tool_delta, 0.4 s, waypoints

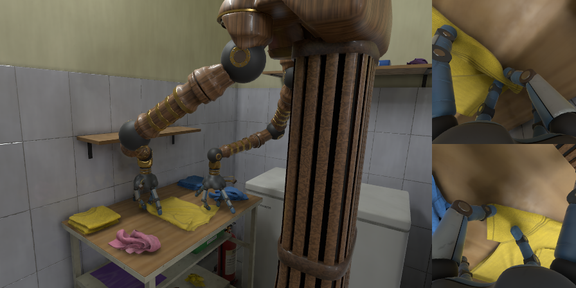R 1 572 1306, 0 100 0, -73 0 -69, 47, tips 0 -33 178, 146 0 157, 0 34 179, -146 0 158. L -353 562 1265, 0 100 3, -66 2 -75, 1, tips 0 12 181, 116 0 177, 0 -9 182, -115 0 177. Base. Camera 592, 0 17 98, 100 -3 0

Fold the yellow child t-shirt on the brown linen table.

R500500500500500500501t500499501i499500500m500501500r500500500 L500500498500500500499t500487493i500500500m500516491r500500500 B500500500
